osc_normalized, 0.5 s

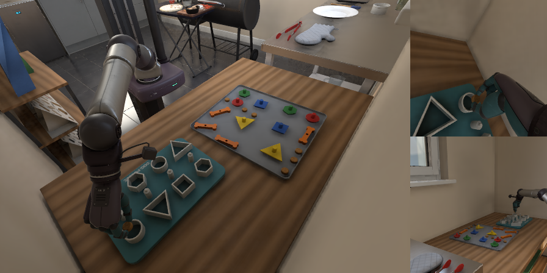R 717 -414 81, 0 1 -100, 74 -67 0, 8, tips 16 32 124, 16 65 126, 7 45 63, -10 43 55, -22 42 51. Base. Camera 1000 -356 564, -56 41 -72, 64 77 -7

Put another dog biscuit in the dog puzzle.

[0.002, 0.002, -0.008, 0.000, 0.000, 0.000, 1.00, 0.000, 0.000, 0.000, 0.000, 0.000, 0.000, 0.000, 0.000, 0.000, 0.000, 0.000, 0.000, 0.000, 0.000, 0.000, 0.000, 0.000, 0.000]
